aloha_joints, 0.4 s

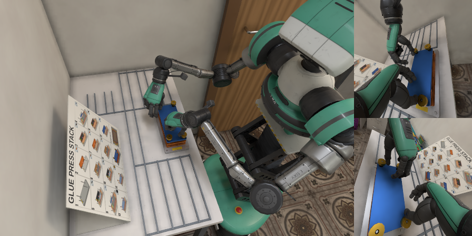R joints 26 22 -1 101 52 -93 -41, 508 -217 84, 0 1 -100, 57 82 0, 32, tips 21 26 124, 24 73 125, 6 73 125, -10 40 66, -22 39 60. L joints 58 20 -67 102 46 -68 17, 448 -96 86, 0 -1 -100, -57 82 -1, 37, tips 7 -21 123, 23 -73 125, 6 -73 125, -10 -40 66, -22 -39 60. Torso joints 264. Base. Camera 654 489 948, -20 -59 -78, -97 25 6
[1.014, 0.348, -1.170, 1.786, 0.804, -1.179, 0.288, 0.39, 0.007, -0.021, 0.123, 0.023, -0.073, 0.125, 0.006, -0.073, 0.125, -0.010, -0.040, 0.066, -0.022, -0.039, 0.060, 0.458, 0.384, -0.016, 1.754, 0.906, -1.626, -0.720, 0.34, 0.021, 0.026, 0.124, 0.024, 0.073, 0.125, 0.006, 0.073, 0.125, -0.010, 0.040, 0.066, -0.022, 0.039, 0.060, 0.264, 0.000, 0.000, 0.000]

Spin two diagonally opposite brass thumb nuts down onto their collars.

[0.988, 0.374, -1.180, 1.869, 0.770, -1.203, 0.341, 0.34, 0.019, -0.025, 0.124, 0.023, -0.073, 0.126, 0.006, -0.072, 0.125, -0.010, -0.040, 0.067, -0.021, -0.039, 0.060, 0.470, 0.411, 0.011, 1.715, 0.934, -1.629, -0.764, 0.36, 0.010, 0.023, 0.124, 0.024, 0.073, 0.125, 0.006, 0.074, 0.125, -0.010, 0.040, 0.067, -0.021, 0.040, 0.059, 0.264, 0.000, 0.000, -0.001]
